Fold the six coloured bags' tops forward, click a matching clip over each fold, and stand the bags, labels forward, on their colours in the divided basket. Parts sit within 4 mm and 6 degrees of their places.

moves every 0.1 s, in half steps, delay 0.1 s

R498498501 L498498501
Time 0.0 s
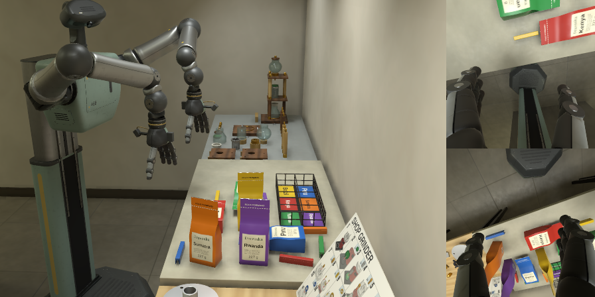C519 R442650626500600499535501594126t500425645i523574647m500574647r477574647e393551578 L469642697500600500466500406126t500576645i523426647m500426647r477426647e461545766

R499496491t500503500i500496500m500496500r500496500
R500492474t500507500i500493500m500493500r500493500
R501490460t500510500i500490500m500490500r500490500
R501488452t500510500i500490500m500490500r500490500
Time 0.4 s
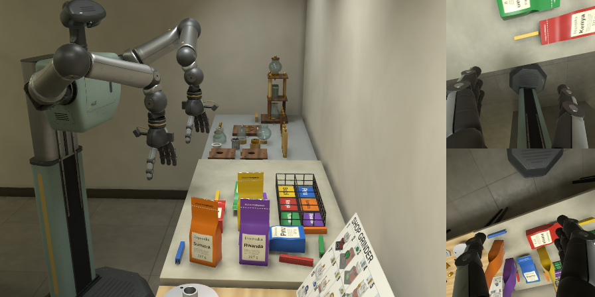C519 R443649622500600500535501594121t500430646i523568647m500568647r477568647e391551577 L469642697499600500466500406126t500576645i523426647m500426647r477426647e461545766

R502488442t500509499i500490499m500490499r500490499
R503488437t500507499i500490499m500490499r500490499
R503488432t500506500i500490500m500490500r500490500e472498485
R504488427t500506500i500489500m500489500r500489500
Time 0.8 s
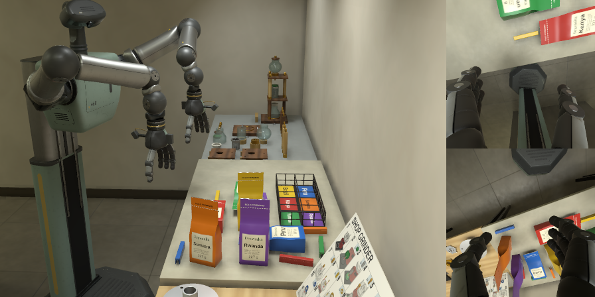C519 R443647609500600500535500594097t500440645i523555646m500555646r477555646e385551573 L469642696499600500466500406126t500576645i523426647m500426647r477426647e461545766

R504488427t500508500i500489500m500489500r500489500
R504488427t500509500i500488500m500488500r500488500
R501490429t500509500i500488500m500488500r500488500
R500492427t500509500i500488500m500488500r500488500
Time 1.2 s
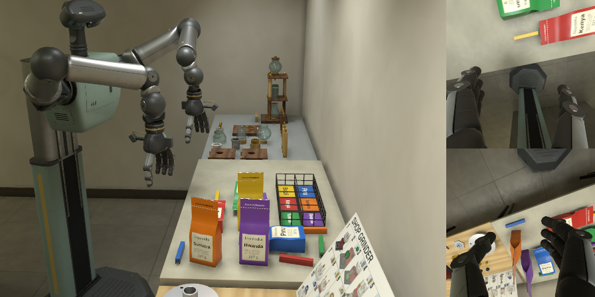C519 R445645593500600500535500594077t500447645i523542647m500542647r477542647e379552569 L469642696499600500466500406126t500576645i523426647m500426647r477426647e461545766

R501494433t500510500i500488500m500488500r500488500e487500494
R502494438t500510500i500495500m500495500r500495500e492498498
R501494445t500510500i500495500m500495500r500495500e496502498
R498498452t500510500i500496500m500496500r500496500e498504497
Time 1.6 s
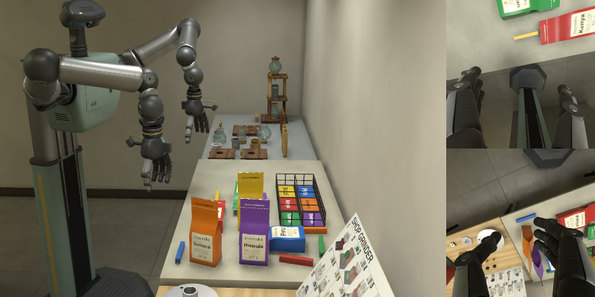C519 R445644578500600500535500594055t500458645i523531647m500531647r477531647e375552567 L469642696499600500466500406126t500576645i523426647m500426647r477426647e461545766

R498498466t500511500
R499498487t500505499
Rt500518495i500490498m500490498r500490498
Rt500502500i500499500m500499500r500499500
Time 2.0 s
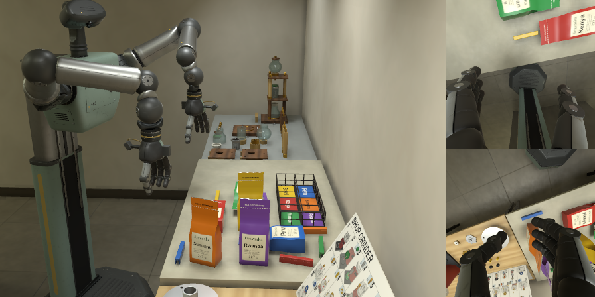C519 R445644572499600500535500594042t500467645i523527647m500527647r477527647e374553567 L469642696499600500466500406126t500576645i523426647m500426647r477426647e461545766

Rt500503500i500499500m500499500r500499500
Rt500497502i500505501m500505501r500505501
Rt500499501
R498496504
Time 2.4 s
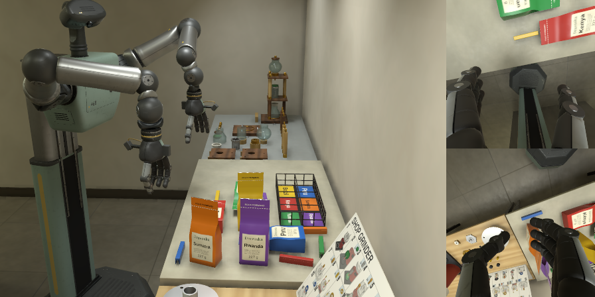C519 R445644572499600500535501594036t500472645i523525646m500525646r477525646e374553567 L469642696499600500466500406126t500576645i523426647m500426647r477426647e461545766

Ri500501500m500501500r500501500
hold
R498498504
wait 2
B504497500
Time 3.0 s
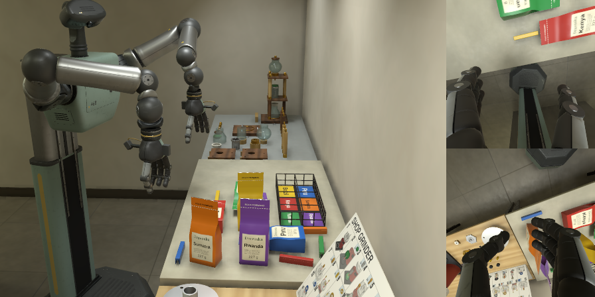C519 R445644573499600500535501594038t500471645i523527647m500527647r477527647e374552567 L469642696499600500466500406126t500576645i523426647m500426647r477426647e461545766

B512493500
B520488501
B527483501
B535478501
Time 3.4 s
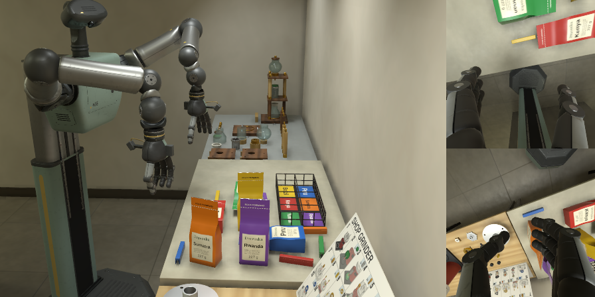C519 R449643568500600499534501594038t500471645i523527647m500527647r477527647e377552563 L473642692500600500466500406126t500576645i523426647m500426647r477426647e464545762

B541475501
B544473501
B548470501
B551468501
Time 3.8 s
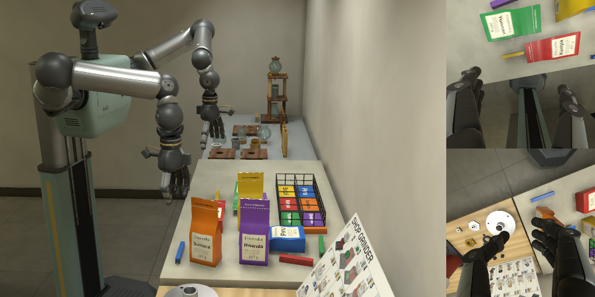C519 R465644549499600500534501594038t500471645i523527647m500527647r477527647e394552542 L489642673499600500466500406126t500576645i523426647m500426647r477426647e480545742

B554467502
B554467502
B555466502
B552467501
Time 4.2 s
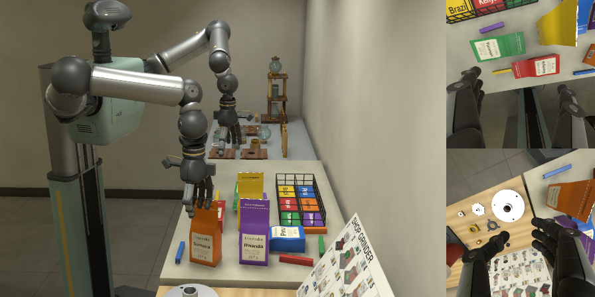C519 R481643530499600500534501594038t500471645i523527647m500527647r477527647e407552526 L504642654499600500466500406126t500576645i523426647m500426647r477426647e493545727

B548470501
B546471501
B540475501
B535478501
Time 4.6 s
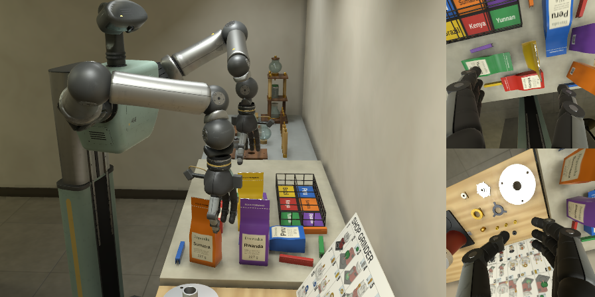C519 R496644511499600500534500594038t500471645i523527647m500527647r477527647e423552507 L519642635499600501467500406126t500576645i523426647m500426647r477426647e508545707

B528483501
B522487501
B514492500
hold
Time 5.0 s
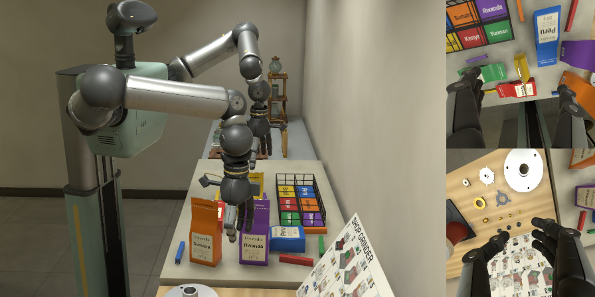C519 R505644501499600500533500594038t500471645i523527647m500527647r477527647e433552495 L528642625499600501467500406126t500576645i523426647m500426647r477426647e517545696

hold
hold
hold
hold
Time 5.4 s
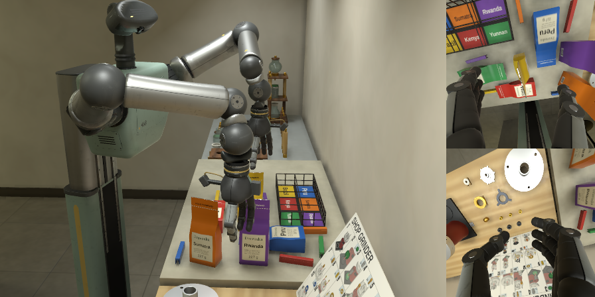C519 R505643501500600499533501594038t500471645i523527647m500527647r477527647e434552494 L527642625500600500467500406126t500576645i523426647m500426647r477426647e519545695

hold
hold
hold
hold
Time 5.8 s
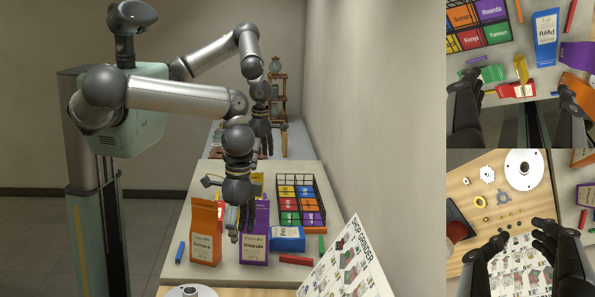C519 R506644501499600500533501594038t500471645i523527647m500527647r477527647e435552494 L528642625499600501467500406126t500576645i523426647m500426647r477426647e519545695

L483498491t500497500i500503500m500503500r500503500
L468498477500502500500t500493500i500507500m500507500r500507500
L455500464t500490500i500509500m500509500r500509500
L447500455500502500500t500489500i500510500m500510500r500510500
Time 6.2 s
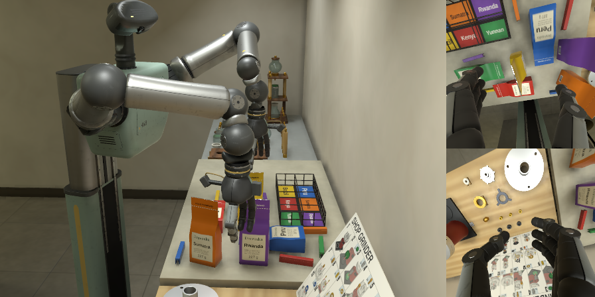C519 R506643501499600499533501594038t500471645i523527647m500527647r477527647e434552494 L524642622500600500466500406122t500571645i523431647m500431647r477431647e519544692

L439502448500504500500t500490500i500510500m500510500r500510500
L434502444500504500500t500492500i500511500m500511500r500511500
L434504437497504499500t500494500i500511500m500511500r500511500
L436506431497506499500t500495500i500511500m500511500r500511500e494498420
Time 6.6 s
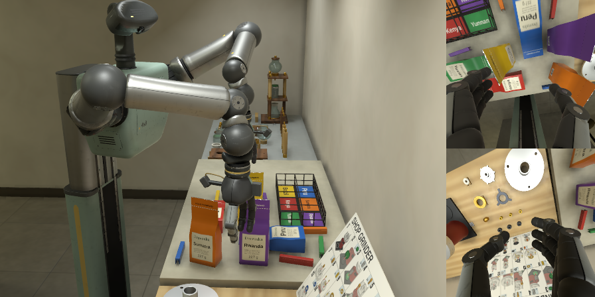C519 R505644501499600500533501594038t500471645i523527647m500527647r477527647e435552494 L511642610500600501464501407098t500560646i523444647m500444647r477444647e520544680

L437512433t500494500i500511500m500511500r500511500e489500416
L437514437500504500500t500493499i500511500m500511500r500511500
L441516444t500491499i500511500m500511500r500511500
L448514452498502501500t500491500i500512500m500512500r500512500
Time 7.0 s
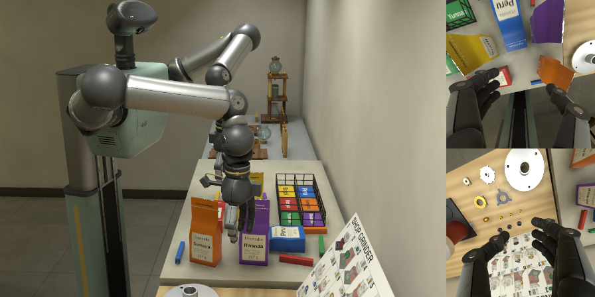C519 R505644501499600500533501594038t500471645i523527647m500527647r477527647e435553494 L497645595500600501461501408078t500553645i523457647m500457647r477457647e518544663

L455516464498502501500t500490500i500505500m500505500r500505500
L465514472t500490500i500505500m500505500r500505500
L482506485t500490500i500504500m500504500r500504500
Lt500490500
